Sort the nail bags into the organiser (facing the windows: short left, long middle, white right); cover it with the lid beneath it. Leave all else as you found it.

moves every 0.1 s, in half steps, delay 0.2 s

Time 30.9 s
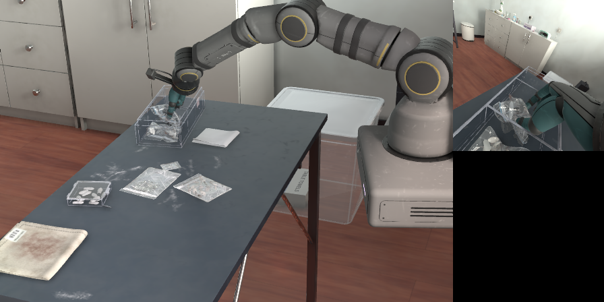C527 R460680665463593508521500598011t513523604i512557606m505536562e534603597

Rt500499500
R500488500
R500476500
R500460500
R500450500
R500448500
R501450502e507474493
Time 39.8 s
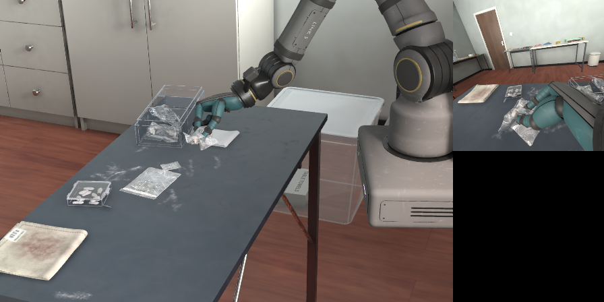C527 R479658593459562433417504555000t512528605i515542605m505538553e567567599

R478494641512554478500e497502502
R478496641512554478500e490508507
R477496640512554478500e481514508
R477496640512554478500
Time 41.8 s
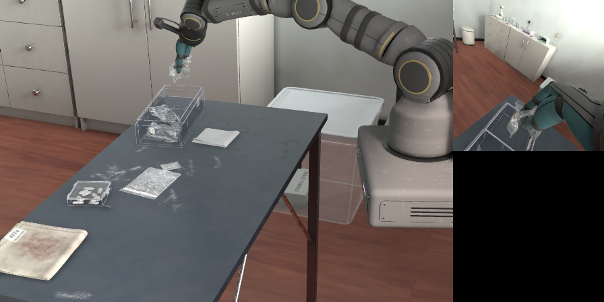C527 R464655683463593507520500598000t504529604i516540604m505538553e542602609

hold
hold
hold
hold
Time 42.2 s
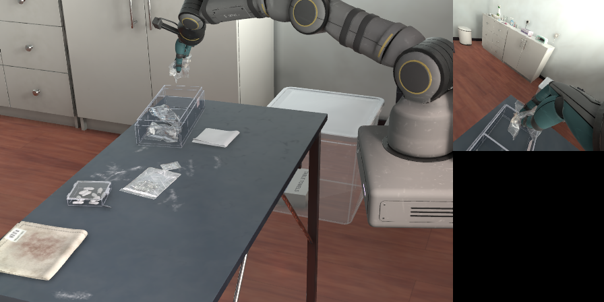C527 R464655683463593508521500598000t504530604i516540604m505538553e542602609

R500512500
R500526500
R500548500
R500562500
R500570500
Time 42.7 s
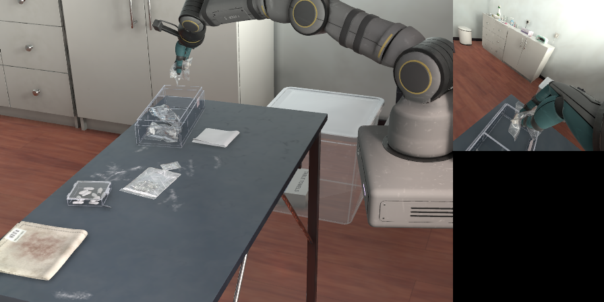C527 R464660683463593508521500598000t503530604i516539604m505538553e542603609

R500574500
R502574499
R502574499
R502566499
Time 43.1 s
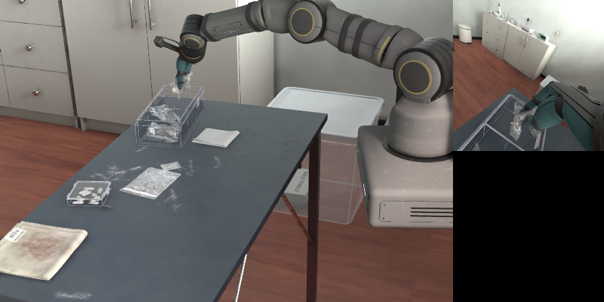C527 R464670683463593508521500598000t503531604i516539604m505538553e540609609

R500556500
R500536500
hold
hold
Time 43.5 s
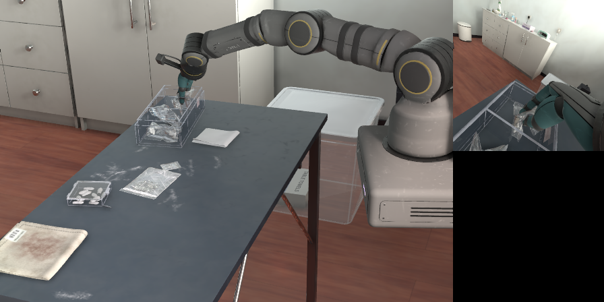C527 R464679683463593508521500598000t502532603i516539604m505538553e540615610

hold
hold
Rt511513497i501489495
Rt511505499i500498499m500499503
Rt511495501i498511501m500498506
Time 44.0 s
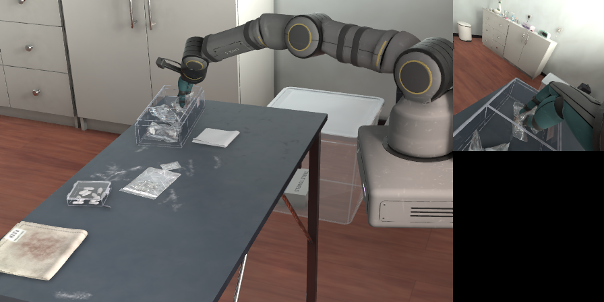C527 R464680683463593508521500598000t502532603i516539604m505538553e540615610

Rt511491501i497519501m500500506
Rt511491501i497518500m500500505
Ri498511500
Rt501497500i500503500m500500502
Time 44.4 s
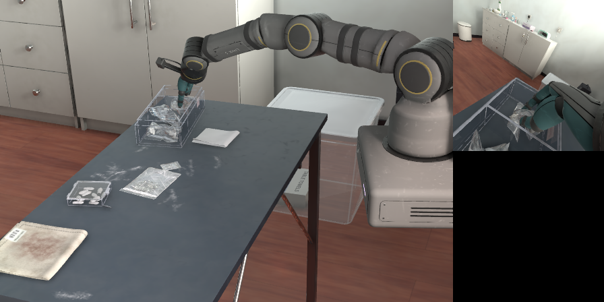C527 R464680683463593508521500598008t512524604i513554605m505537559e540615610

Rm500500502
Ri500502501
Rt499497501
R500494500m500500501
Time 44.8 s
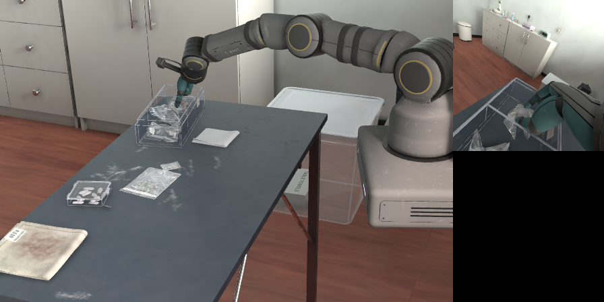C527 R464680683463593508521500598010t513524604i513556605m505536561e540615610

R500482500i499501500
R500468500t499498500
R500454500
R500448500t500501500i500499500
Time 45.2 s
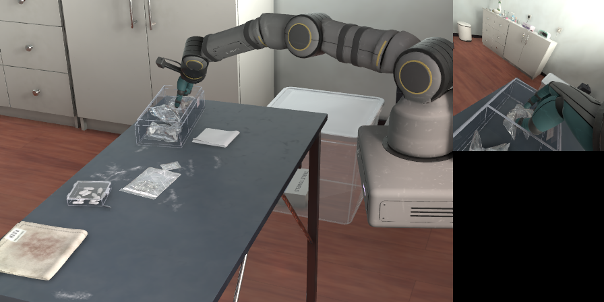C527 R464679683463593508521500598013t513521605i513558606m505536562e540614610

R500442500
R500444500
R500446500
R500456500
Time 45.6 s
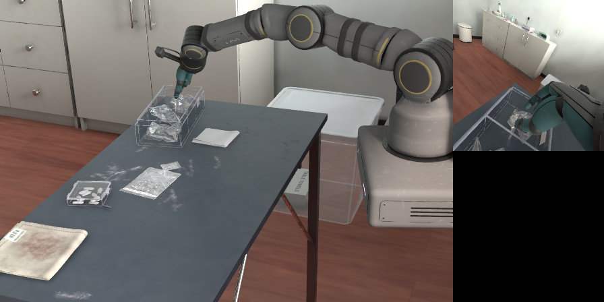C527 R464670683463593508521500598012t513522605i512557606m505536562e541609610

R500470500
hold
hold
hold
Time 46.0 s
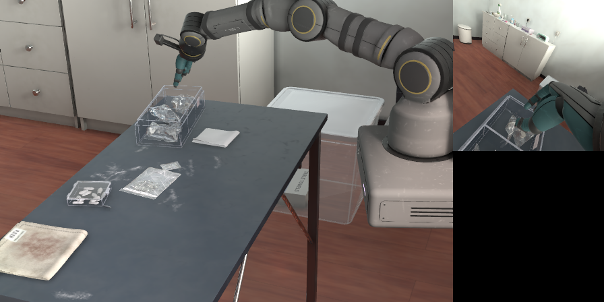C527 R464665683463593508521500598012t513522605i512557606m505536562e541606610

hold
hold
B504505498
B511516495
B520530491
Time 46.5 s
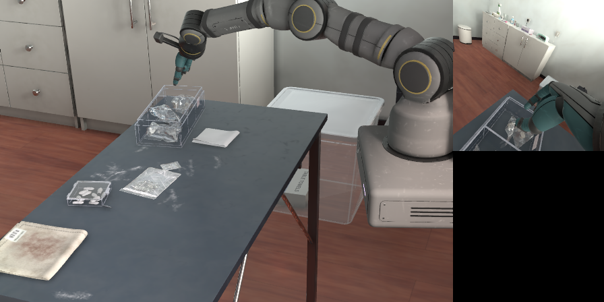C527 R464664683463593508521500598012t513522605i512557606m505536562e541606609

B527541488
B532548486
R499500498 B533550485
B531547485
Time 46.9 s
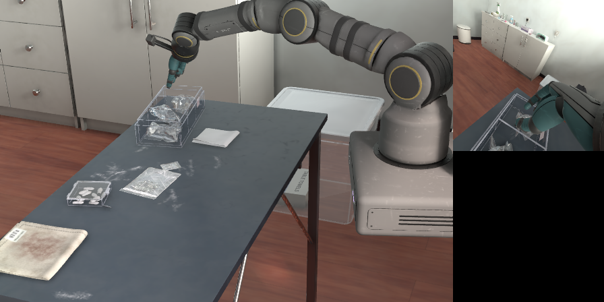C527 R456664673463593509524500597012t513522605i512557606m505536562e531606597

B526540487
B519528491
B510515496
hold
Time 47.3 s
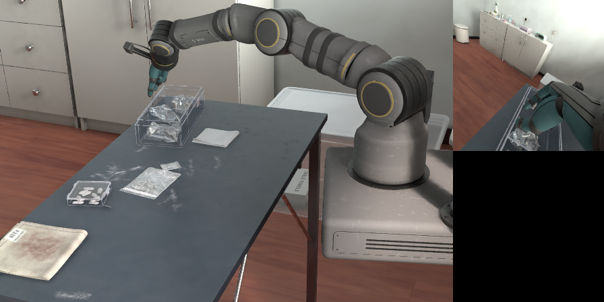C527 R448664663464593510527500596012t513522605i512557606m505536562e520606584

hold
hold
hold
hold
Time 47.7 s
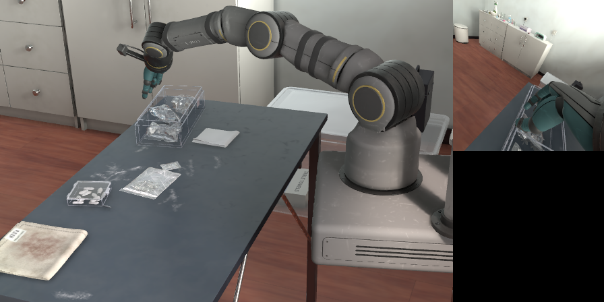C527 R447664662464593510528500596012t513522605i512557606m505536562e519606584

Rt500498500i500502500
Rt500490501i500511501
Rt500479501i500523501
Rt500472499i500527499
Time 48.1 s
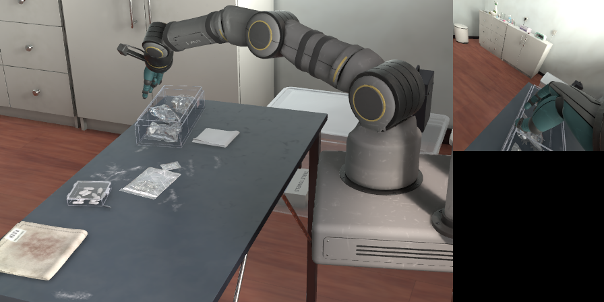C527 R446664662464593510528500596021t512517606i512564607m505536562e519606584

Rt500477497i500521497
Rt500486497
hold
hold
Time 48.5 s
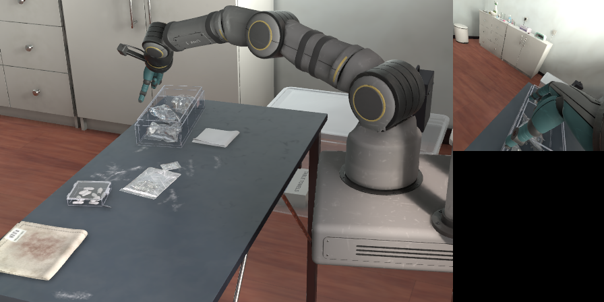C527 R446664662464593510528500596057t513492604i512587604m505536562e519606584

hold
hold
hold
Ri501500500
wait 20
R499498484t500506501i499495501
R499498465499500498500t500509500i499488497
R498496435499502496500t501512495i500483489
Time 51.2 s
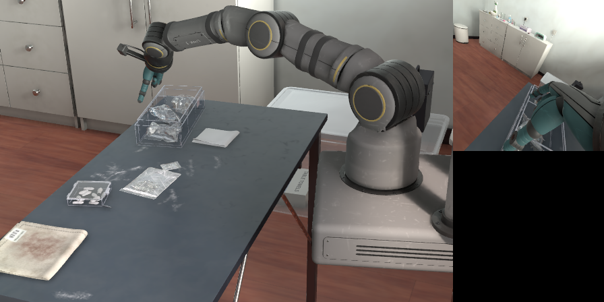C527 R446664662464593510528500596060t512490603i513589604m505536562e519605584

R497494408497502492500t500513488i500486487
R497494382498502489500t500511488i501490491
R494494367498502489500t500510491i501490497
R493498359497504488500t501511496i501490499
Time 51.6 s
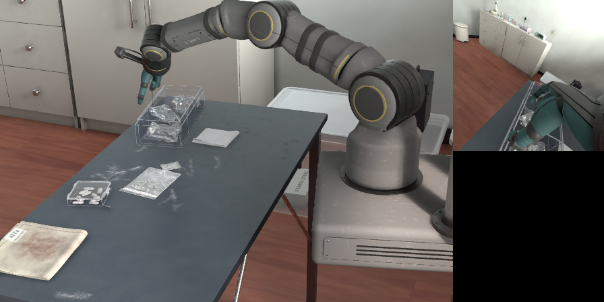C527 R446664650467594510528500596032t513507595i513568592m505536562e519595578

R489500356497504488500t501509498i501489499
R486506356494504487500t501510499i500495499
R482510356495504484500t501507500i500497500
R479514356495504484500t499498500i500499500m500500499e474492443
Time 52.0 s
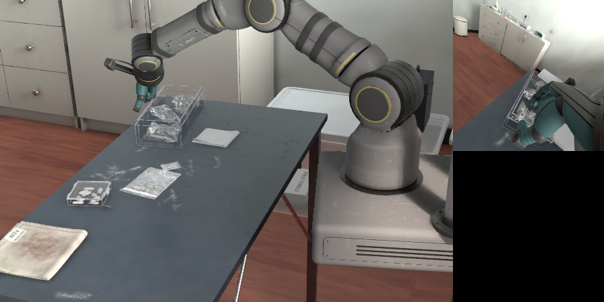C527 R445664631472595509530499595017t514517591i514557591m505536562e517587569

R476518358495504484500t499495500i500498500m499500500e470504443
R474520359493504483500t500501500i500498500
R472522360493504483500t501503500m500500501
R472524360493504483500t501504500
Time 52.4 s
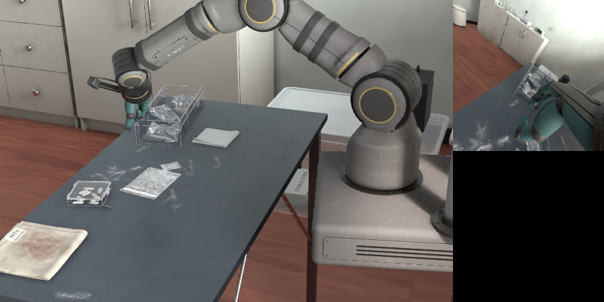C527 R442666609479598507532500595015t513518591i514555591m505536562e513586561

R471526358493502483500t501503500
R472530363495502484500t500502499i500497499m500500499
R472536370493502486500t500501500i500499500m500501500
R472548389495502489500t500501499i500498499
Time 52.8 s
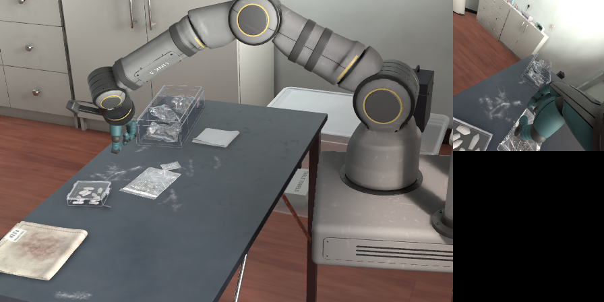C527 R438670587488599505533500594010t514523591i515554591m505536563e508592553

R474558409496502491500t500501500i500501500
R478560438
R482554459i500501501
R490536478
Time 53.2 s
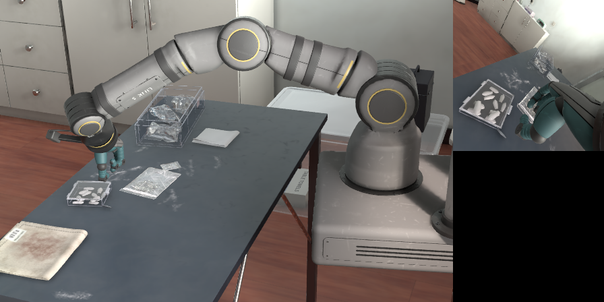C527 R434677570495600502535500594009t514524590i515553591m505537562e502603546

Rm500499500
hold
hold
hold
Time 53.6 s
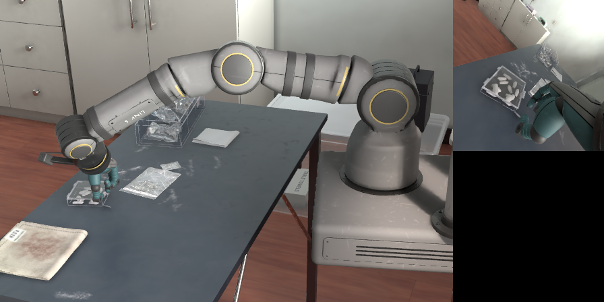C527 R432683566496600502535499594008t514524590i515554592m505537563e501608544

hold
hold
R499498503
R501498504
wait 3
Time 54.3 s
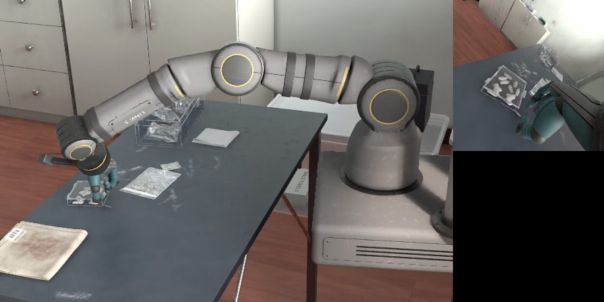C527 R432683566496600502535500594008t514524590i515554592m505536563e501608544

hold
R504512502499504498500
R506524506499508498500
R506534506
R505536504499506498500
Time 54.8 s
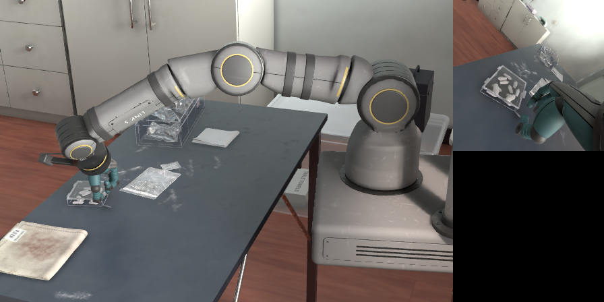C527 R433685566496600502537500593008t514524590i515554592m505536563e500609545

R504526502
R501516502
hold
hold
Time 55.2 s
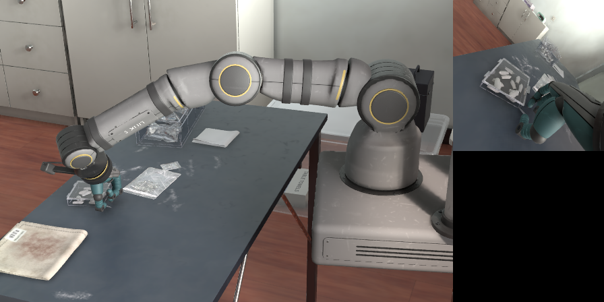C527 R433689567497600502538500592008t514524590i515554592m505536563e500613545

hold
hold
hold
R500502500
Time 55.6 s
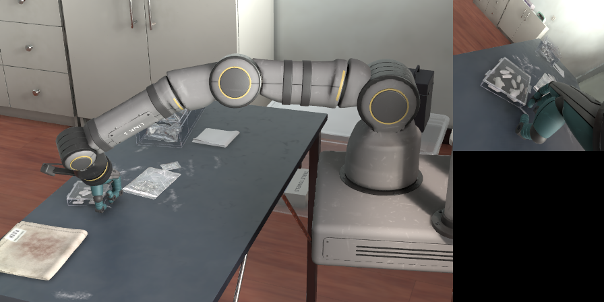C527 R433689567497600502538500592008t514524590i515554592m505536563e500614545

hold
R500504500
R501504502
R501504502
R501504502
hold
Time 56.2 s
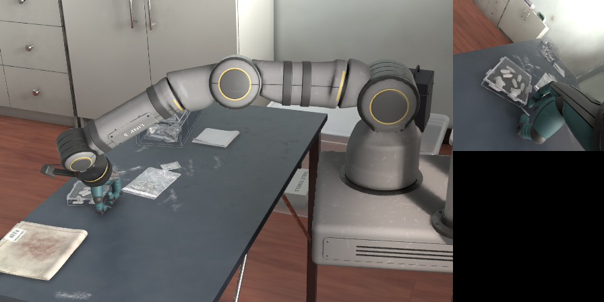C527 R433690567497600502538500592008t514524590i515554592m505536563e500614544

hold
Rt500502500i500497500
Rt500505500i500495500
hold
Ri500495500
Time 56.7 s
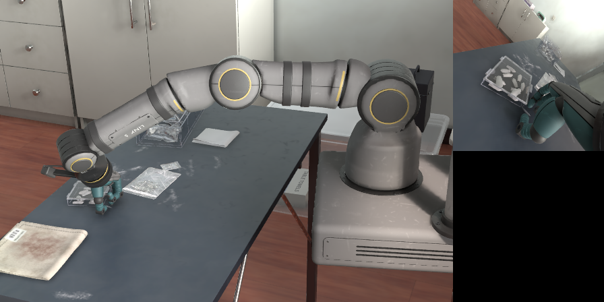C527 R433690567497600502538500592004t514527590i515551591m505536562e500614544

Ri500496500
Rt500502500i500496500
R500502500t500502500i500496500
Rt500503500i500496500
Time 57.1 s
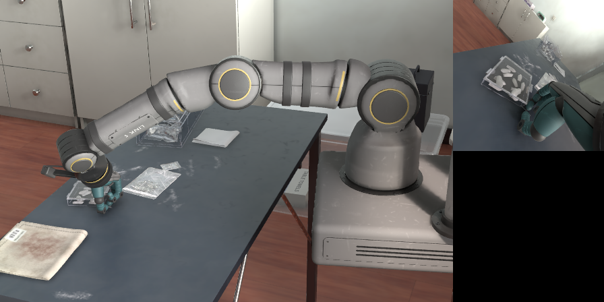C527 R433690567497600502538500592000t515530590i516546591m505536562e500614544

R500504500t500504500
Rt500504500i500498500
Rt500504500
Rt500504500i500496499
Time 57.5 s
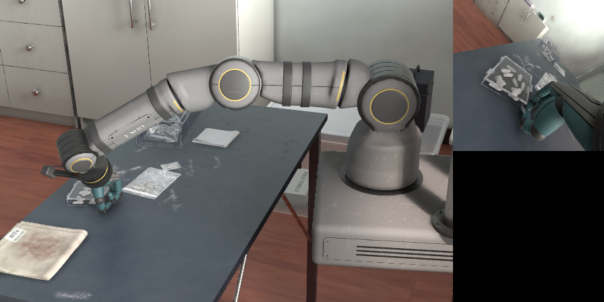C527 R433690566497600502538500592000t514533590i516543591m505536562e500615544

R501502502t500504500
Ri501496499
R501504502t501504500i501496499
Rt501505500
R501504502
R501504502t500505499
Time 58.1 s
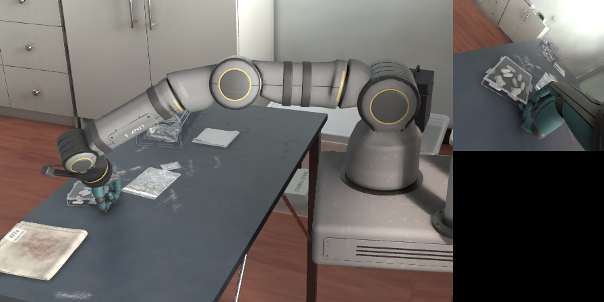C527 R433690566497600502538500592000t514535592i517543593m505536562e500614544

R501504502t501504499i500498499
R501502502t501503498i500497498
Rt501504497i500496497m500500498
hold
R501502502t501505497i501495497m500500497
R501502502m500500497
hold
Rm500500497
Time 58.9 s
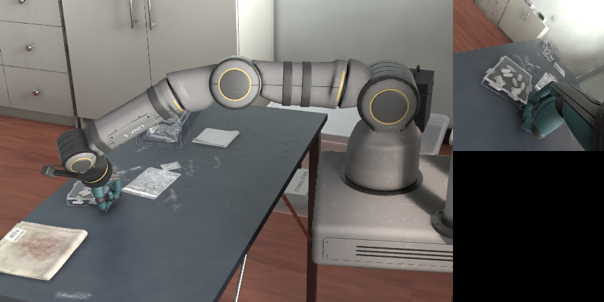C527 R433690566497600502538500592000t514535591i516543592m505536558e500614544

R501504502
Rm500500497
hold
Rm500501498
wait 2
R501496502
R501490502
R501482502
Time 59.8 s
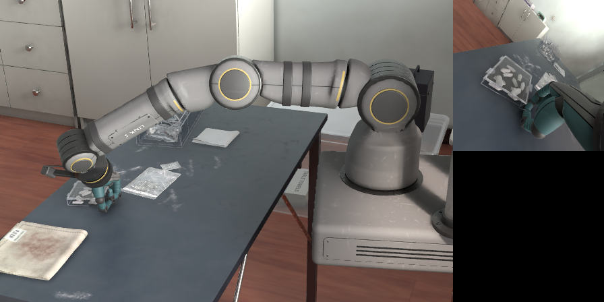C527 R433690566497600502538500592000t514535591i516543592m505537554e500614544

R498474501
R500472500
R500470500
R501472502
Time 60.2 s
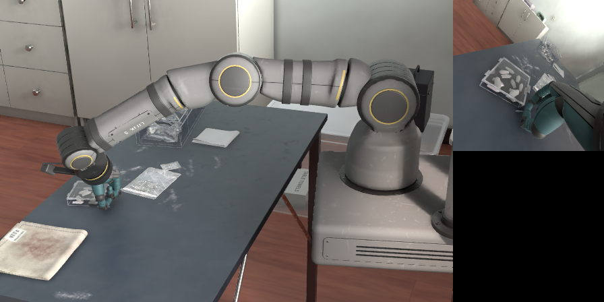C527 R433688567497600502538500592000t514535591i516543592m505537554e500612545

R501474502
R501480502
R500488500t501504498i501497498m500500501
Rt501503498
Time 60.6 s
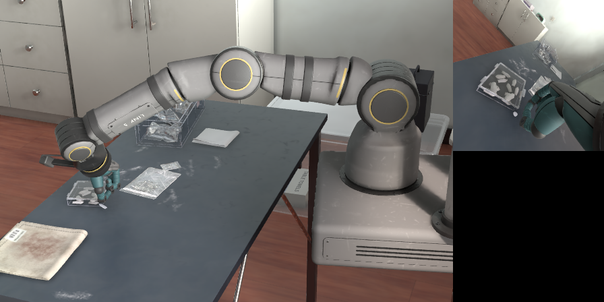C527 R433684567497600502538500592000t514535591i516543592m505537554e500609545

Ri500498498m500500502
hold
Ri500498499
Rt500502499m500500501
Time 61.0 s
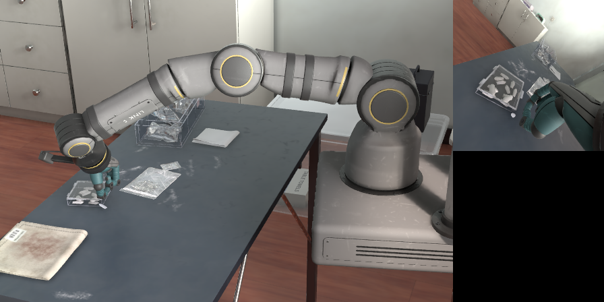C527 R433683567497600502538500592000t514535591i517543591m505537556e501609545

R501500502503504505500t500499499i500501499m500500502
R500502500507508510500t500493500i499507500m500499504
R497504499511516517500t500490501i499511501m500500505
R497504499517524522500t500491500i499509501m500500504
R497508499521532529500t500495500i499505500
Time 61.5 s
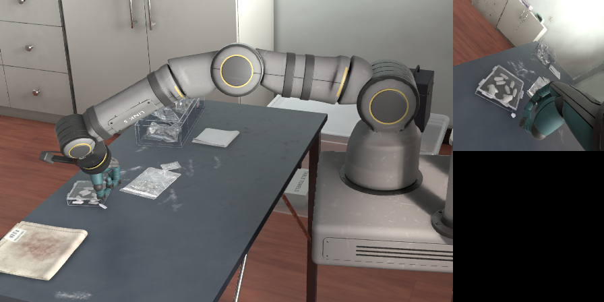C527 R433683566494600503541499591000t514531590i516547591m505537559e501608545

R496510498526536533500
R495510496526536536500
R494508499525534534500
R496508498520526527500t500501500i500499500
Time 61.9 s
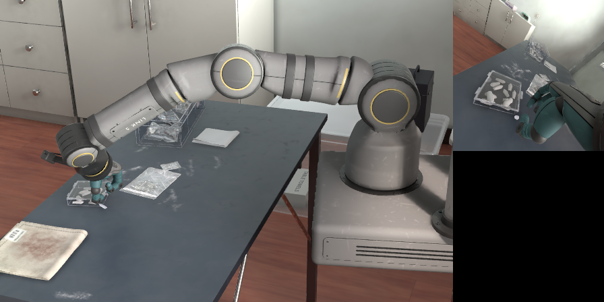C527 R432684567481597517555496583008t514525590i515554592m505537562e500610541

R497506499516520521500
hold
hold
hold
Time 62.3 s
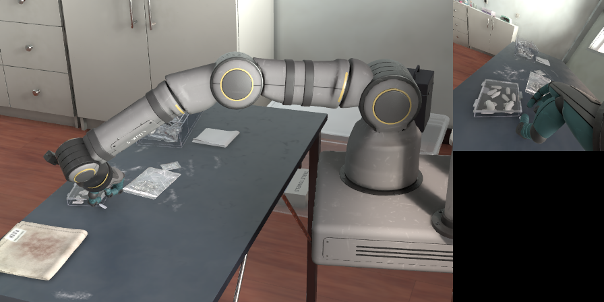C527 R431685567471591530567497574007t514525590i515554592m505537562e500613539

R501498502500502500500
hold
hold
R500500500500500500500
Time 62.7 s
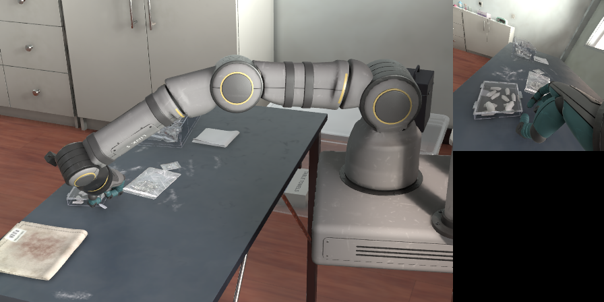C527 R431685567470590532568497573007t514526590i515554592m505537562e500613539

hold
hold
R500510500
R500518500
R500528500
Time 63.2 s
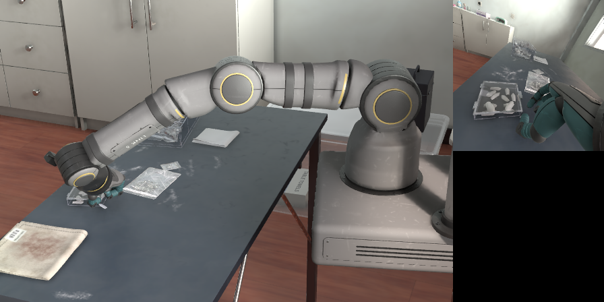C527 R431685567470590532568497573007t514526590i515554592m505537562e500613538

R498528501
R500522500
hold
hold
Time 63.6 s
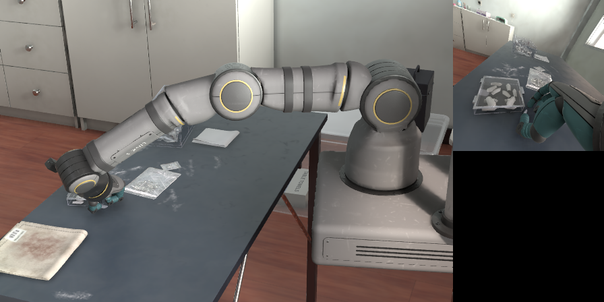C527 R430690566470590532568497573007t514526590i515554592m505537562e499617538

hold
Rt500501500i500497500
Rt500503500i501495500
hold
Ri501495500
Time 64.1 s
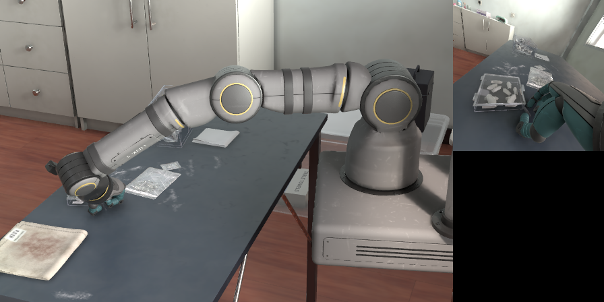C527 R430690566470590532568497573006t515526590i515552592m505537562e499617538

Rt499502501i500495500
Rt499502501i500495500
Rt499503501i500495500
Rt499504500
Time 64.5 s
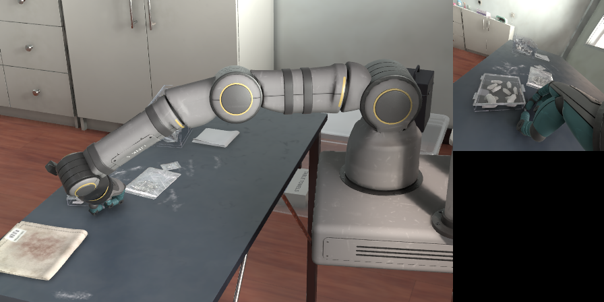C527 R430690566470590532568497573000t515529590i516546592m505537562e499617538

Rt499504500
Rt500504500i501496498
Rt500504500
Rt500504500
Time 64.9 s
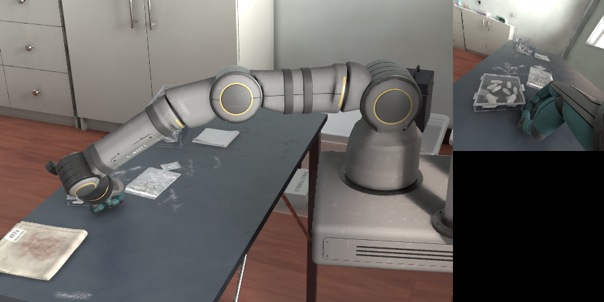C527 R430690566470590532568497573000t515534591i516542592m505537562e499617538

Rt499504500
Rt499501499i500499499
Rm500500499
Rm500500498
hold
Rm500500498
Ri500498499
hold
R501494502
R501488502
R501480502
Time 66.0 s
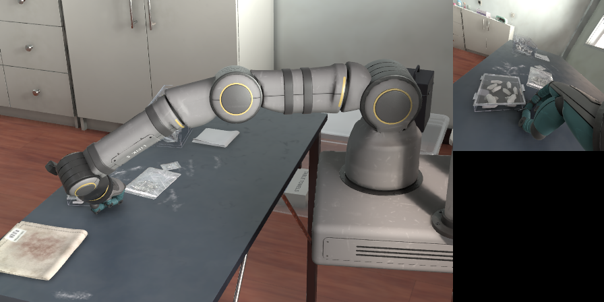C527 R431690566470590532568497573000t515533590i516542592m506537559e499617538

R501474502
R503472501
R503472501
R503470501
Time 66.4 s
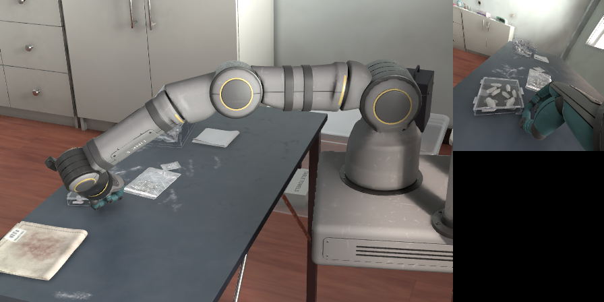C527 R431686566470590532568497573000t515533590i516542592m506537559e499614538

R503470501
R503476501t500502499
hold
hold
